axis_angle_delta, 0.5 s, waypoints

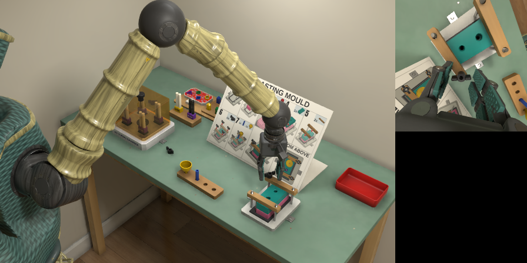R 561 -662 100, 1 0 -100, -48 88 0, 46. Base. Camera -669 -1052 1230, 70 38 -60, 47 -88 0

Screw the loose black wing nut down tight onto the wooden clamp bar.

position: -0.1 -0.1 0.0; rotation: 0.00 0.00 1.00 68.5
base: 0.0 0.0 0.0
